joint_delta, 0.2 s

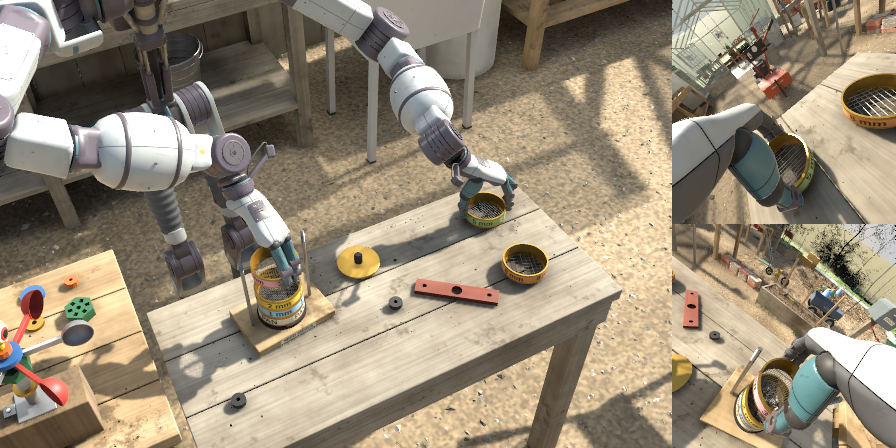R joints 108 35 -120 118 41 -66 102, 621 -45 966, -1 0 -100, 100 0 -1, 94, tips 21 2 154, 34 116 155, 9 117 155. L joints 32 49 -30 93 14 -91 93, 645 530 813, 1 1 -100, -31 -95 -1, 95, tips 22 -3 153, 33 -118 155, 9 -119 154. Torso joints 547. Base. Camera 1568 -449 2088, -61 36 -71, 55 83 -5

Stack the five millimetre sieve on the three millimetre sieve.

R473494489485467509516485t501533499i499484501m500481499 L499500500500500501501485t499475499i499509501m500518499 B500500500
